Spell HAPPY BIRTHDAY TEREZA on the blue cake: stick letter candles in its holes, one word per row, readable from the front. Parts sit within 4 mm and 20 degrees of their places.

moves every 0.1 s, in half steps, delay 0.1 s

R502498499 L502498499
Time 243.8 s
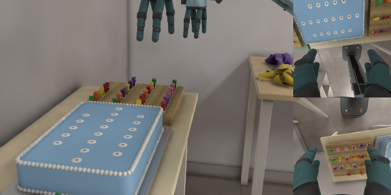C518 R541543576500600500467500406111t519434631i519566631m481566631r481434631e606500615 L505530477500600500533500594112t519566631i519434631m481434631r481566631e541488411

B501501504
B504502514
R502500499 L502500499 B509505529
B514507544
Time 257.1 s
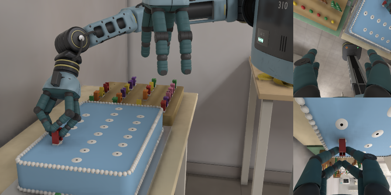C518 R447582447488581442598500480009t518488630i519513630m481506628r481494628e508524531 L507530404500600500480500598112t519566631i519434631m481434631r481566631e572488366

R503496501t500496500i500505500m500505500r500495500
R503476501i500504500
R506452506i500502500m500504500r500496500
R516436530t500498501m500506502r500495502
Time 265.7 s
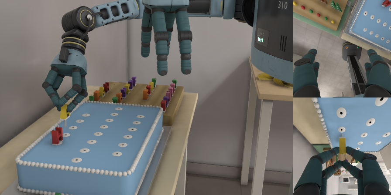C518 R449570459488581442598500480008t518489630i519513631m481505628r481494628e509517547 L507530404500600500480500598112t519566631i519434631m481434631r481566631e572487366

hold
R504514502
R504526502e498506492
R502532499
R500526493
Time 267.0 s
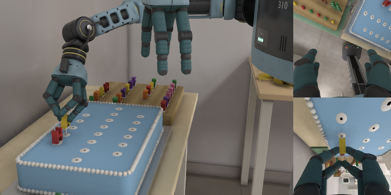C518 R449577459488581442598500480008t518489630i519513631m481505628r481494628e509519546 L507530404500600500480500598112t519566631i519434631m481434631r481566631e572487366

R503516501
R503530501
R503536501
R503530501t500510496i500481491m500489494r500511494
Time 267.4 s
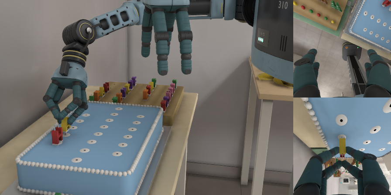C518 R449579459488581442598500480008t518489630i519513631m481505628r481494628e509520545 L507530404500600500480500598112t519566631i519434631m481434631r481566631e572487366

R501516502t500503499i500493498m500496499r500504499
R501502502t500499500i500501500m500501500r500499500
Rt500497500i500504500m500503500r500497500
R503496501t500496500i500505500m500505500r500495500
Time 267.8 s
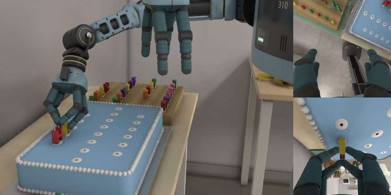C518 R449582459488581442598500480011t518487631i519514631m481507629r481493629e509522545 L507530404500600500480500598112t519566631i519434631m481434631r481566631e572487366

R503474501t500494500i500507500m500508501r500492501
R505450509i500503500m500509502r500491502
R516434535m500508502
R528434567r500495501
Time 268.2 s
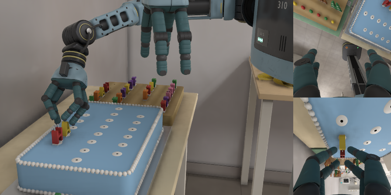C518 R449577459488581442598500479022t518481631i519520631m481514630r481485630e509520545 L507530404500600500480500598112t519566631i519434631m481434631r481566631e572487366

R540452602r500497501
R548474623m500502500
R552492634
R554498638m500501500
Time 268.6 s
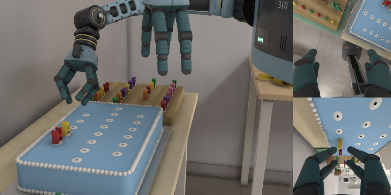C518 R455570475487581442598501479022t518481631i519520631m481518631r481482631e512515561 L507530404500600500480500598112t519566631i519434631m481434631r481566631e572487366

R556502637
R556504637r500499500
R556506637
R557506638
